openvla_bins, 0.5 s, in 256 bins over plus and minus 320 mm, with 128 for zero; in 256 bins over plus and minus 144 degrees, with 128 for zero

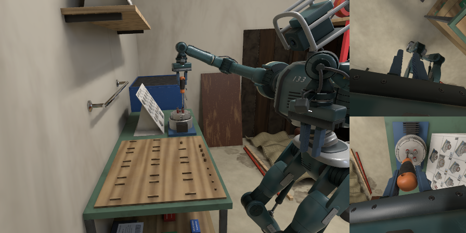R 45 -204 1380, 4 95 31, -96 12 -25, 33. L 342 83 571, 5 95 30, -45 -25 86, 21. Base. Camera 536, -5 -95 -30

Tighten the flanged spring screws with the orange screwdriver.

128 126 127 128 131 129 62 128 128 128 128 128 128 49 128 128 128
